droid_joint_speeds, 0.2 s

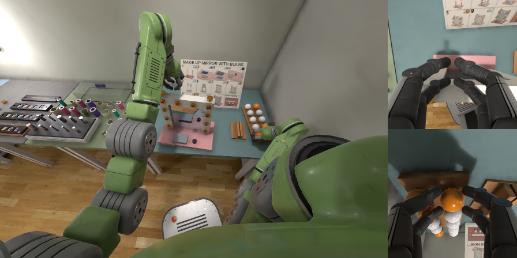R joints 55 -20 49 92 157 122 13, 389 -500 829, 46 -11 -88, 24 97 0, 31, tips 19 -24 146, 18 23 147, -18 23 147, -18 -24 147. L joints -26 40 69 18 130 135 -140, 628 -73 1090, 31 -15 -94, -43 -90 0, 4, tips 19 10 146, 18 -10 146, -18 -10 146, -18 10 146. Torso joints 631. Base. Camera 103 -22 1467, 55 -15 -82, -27 -96 0

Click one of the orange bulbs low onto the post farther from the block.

[-0.02, 0.04, -0.06, -0.04, 0.05, -0.10, 0.05, 0.86, 0.000, 0.013, 0.000, 0.000, -0.011, -0.007, 0.000, -0.014, -0.005, 0.000, 0.012, -0.005, 0.00, 0.00, 0.00, 0.00, 0.00, 0.00, 0.00, 0.96, 0.000, 0.000, 0.000, 0.000, 0.000, 0.000, 0.000, 0.000, 0.000, 0.000, 0.000, 0.000, 0.000, 0.000, 0.000, 0.00]
